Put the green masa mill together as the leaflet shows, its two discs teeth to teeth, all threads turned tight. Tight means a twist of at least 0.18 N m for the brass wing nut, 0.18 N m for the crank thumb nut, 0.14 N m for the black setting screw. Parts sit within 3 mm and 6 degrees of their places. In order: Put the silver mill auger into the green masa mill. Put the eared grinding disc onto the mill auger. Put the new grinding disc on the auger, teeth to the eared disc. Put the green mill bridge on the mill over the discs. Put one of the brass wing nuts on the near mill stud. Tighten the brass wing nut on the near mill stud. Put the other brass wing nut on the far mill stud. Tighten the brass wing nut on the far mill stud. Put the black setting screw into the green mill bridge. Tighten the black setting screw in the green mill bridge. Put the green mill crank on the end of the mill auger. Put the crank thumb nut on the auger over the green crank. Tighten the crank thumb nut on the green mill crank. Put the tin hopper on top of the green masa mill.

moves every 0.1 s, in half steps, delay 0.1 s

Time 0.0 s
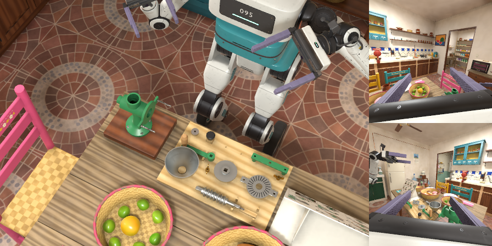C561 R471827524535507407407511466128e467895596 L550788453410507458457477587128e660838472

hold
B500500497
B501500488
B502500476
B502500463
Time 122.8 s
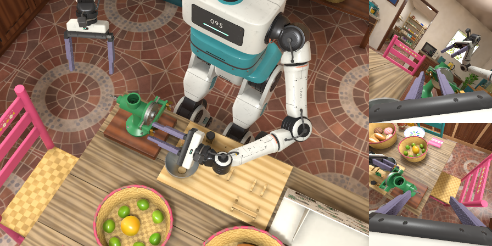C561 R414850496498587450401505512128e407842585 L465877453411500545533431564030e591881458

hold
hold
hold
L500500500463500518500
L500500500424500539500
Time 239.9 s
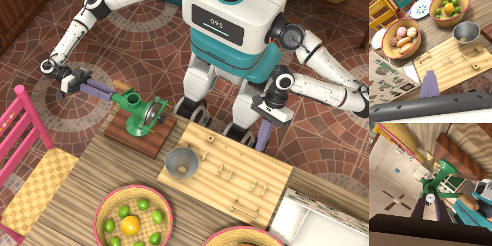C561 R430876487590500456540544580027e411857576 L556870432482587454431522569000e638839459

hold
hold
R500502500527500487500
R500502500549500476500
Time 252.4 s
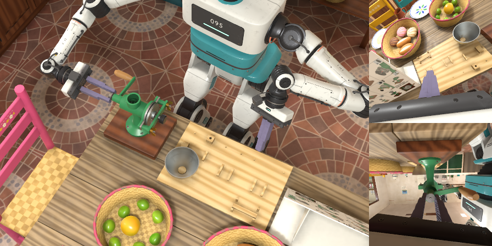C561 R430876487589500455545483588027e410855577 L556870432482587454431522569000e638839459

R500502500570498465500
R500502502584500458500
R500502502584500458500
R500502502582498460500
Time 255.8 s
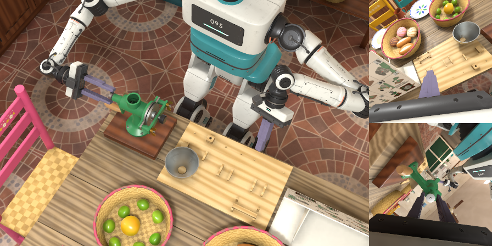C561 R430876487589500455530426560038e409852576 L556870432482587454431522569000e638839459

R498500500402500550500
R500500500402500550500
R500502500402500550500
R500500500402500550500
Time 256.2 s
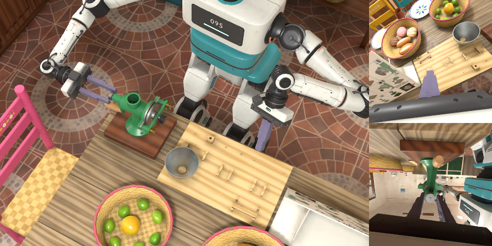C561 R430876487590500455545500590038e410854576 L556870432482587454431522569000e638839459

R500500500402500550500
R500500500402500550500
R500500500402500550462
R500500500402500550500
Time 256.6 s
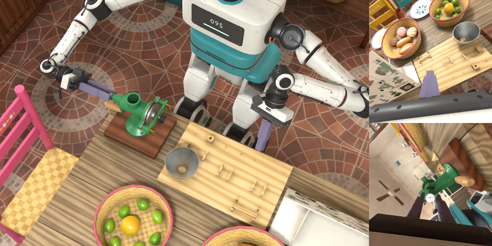C561 R429876487590500455530575560038e412858576 L556870432482587454431522569000e638839459

R500500500414500542500
R500500500484500507500
R500502500559500471500
R500500500592500452500
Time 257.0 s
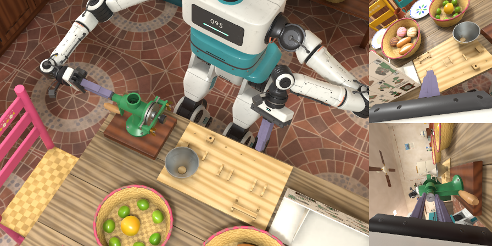C561 R429876487590500456516593532028e413860576 L556870432482587454431522569000e638839459

R500502500592500452500
R500502500557500471500
R500502500520500491500
hold
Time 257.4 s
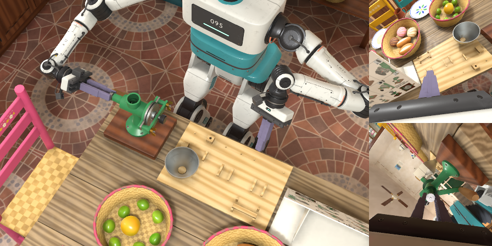C561 R429876487589499455537557573027e412858576 L556870432482587454431522569000e638839459

hold
R500502500527500489500
R500502500549500476500e494484502
R500502500537500484500
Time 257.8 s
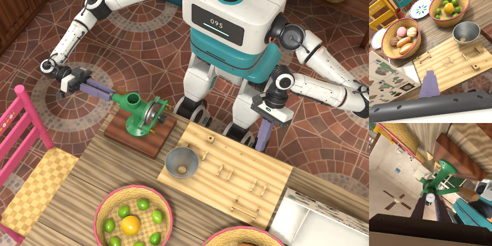C561 R429876487589499455541545580027e412858576 L556870432482587454431522569000e638839459

hold
R500502500502500500500
hold
R500502500506500498500
R500502500527500487500
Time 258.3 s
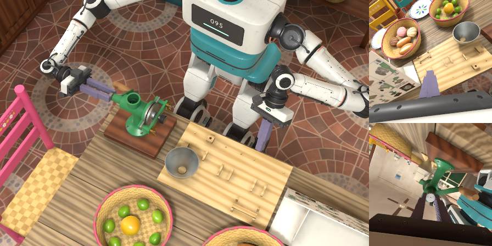C561 R429876487589500455542534584027e411856576 L556870432482587454431522569000e638839459

R500502500545500478500
R500502500535500484500
hold
hold
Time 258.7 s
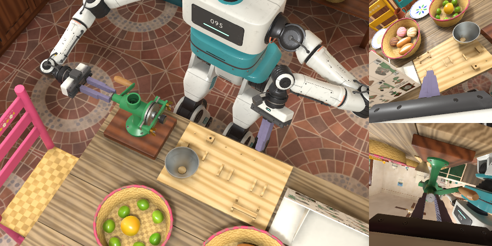C561 R429876487589500455545509589027e410855577 L556870432482587454431522569000e638839459

R500502500537498482500
R500502500572498465500
R500502500582500460500
R500502500582500460500
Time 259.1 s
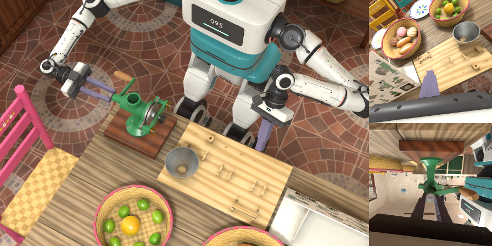C561 R429876487589500455544479587027e410854576 L556870432482587454431522569000e638839459

R500502500582498458500
R500502500576498461500
R502502500549500476500
hold
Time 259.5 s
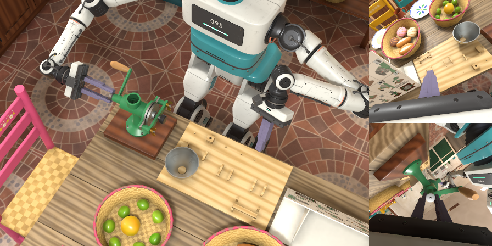C561 R429876487589500455528423557027e409852576 L556870432482587454431522569000e638839459

R500502500
hold
R500502500504500498500
R500502500527500487500
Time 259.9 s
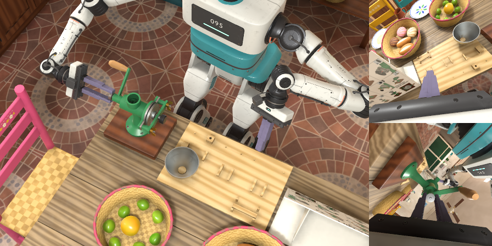C561 R429876487589500455525417551027e409852576 L556870432482587454431522569000e638839459

R500502500545500478500
R500502500533498483500
R500502500512498495500
hold
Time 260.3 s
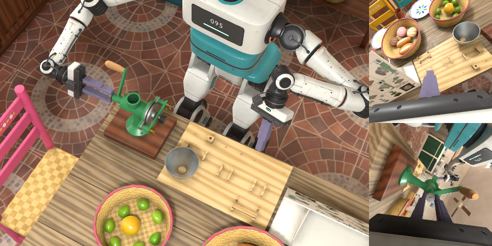C561 R429876487589500455515406530027e409851575 L556870432482587454431522569000e638839459

hold
R500502502522500491500
R500502502539500482500
R500502500529500485500
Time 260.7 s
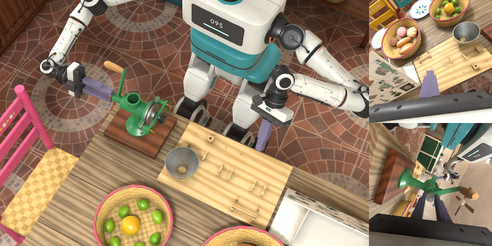C561 R429876487589500455510403520027e409850576 L556870432482587454431522569000e638839459

hold
hold
R500502500500500500511
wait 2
R500502500502500500500
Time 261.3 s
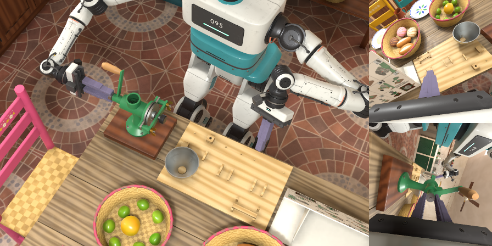C561 R429876487589500455506401512027e409850575 L556870432482587454431522569000e638839459

hold
hold
hold
hold
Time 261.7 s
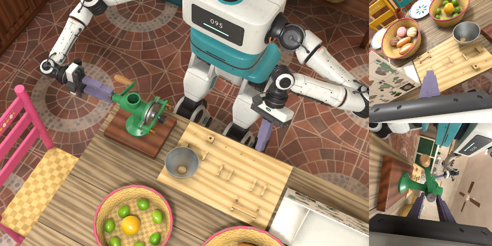C561 R429877487589501455506401511038e409850575 L556870432482587454431522569000e638839459

hold
hold
hold
hold
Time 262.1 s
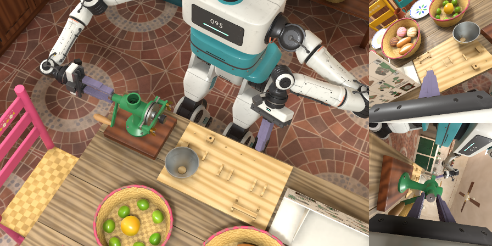C561 R429877487589500455506401511038e409850575 L556870432482587454431522569000e638839459

hold
hold
hold
R500500500457500520500 L482494503500502504500
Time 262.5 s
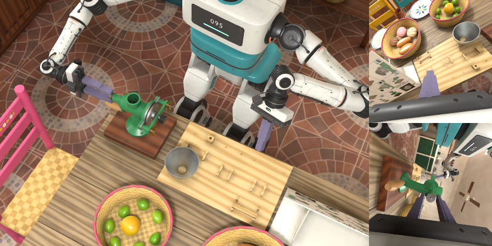C561 R429877487589500455506401511038e409850575 L556870432482587454431522569000e638839459

R500500500416500542500 L460488508500506508500
R500500500404500550500 L431482513499510514500e444526463
R500500500402500550500 L407476520499512518500e434514455
R500500500402500550500 L393472525499514520500e426508453
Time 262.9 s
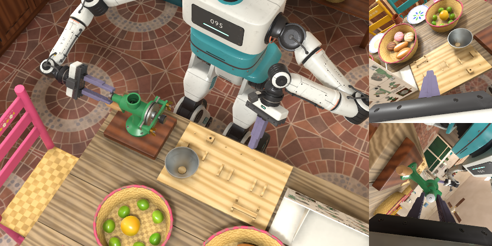C561 R429876487589500455528422556038e409852576 L547867433475585454433518572000e631843454

R498500500402500550500 L389472529499516522500e420512458
R500500500402500550500 L392480539501514520500e418504462
R500500500402500550500e504508500 L400488548499510516500e411498466
R500500500402500550500 L405496560499508512500e407484470
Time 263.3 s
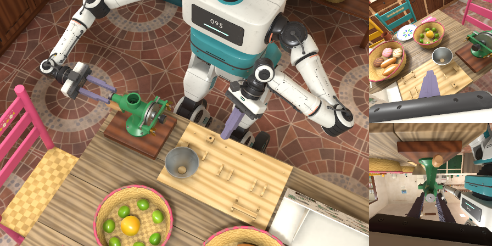C561 R429876487589500455545495589038e411856576 L523862440458580458439509578000e613845444

R500500500402500550500 L409502568500506510500e403470474
R502502500402500550500 L411504570500506508500e399464479
R500500500402500550500 L411504570500506508500e394462489
R500500500402500550500 L411504570500506508500e398460495
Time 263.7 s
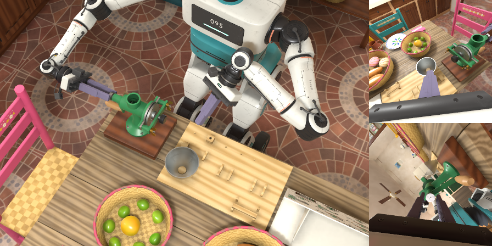C561 R429876487590500456532571563038e412858576 L503862454450577459442506581000e590839438

R500500500402500550500 L411504570502506508500e396470507
R500500500402500550500 L411504570502506508500
R500500500402500550500 L411504570500506508500e397482525
R500500500402500548500e504510498 L411506570500504508500e402472532
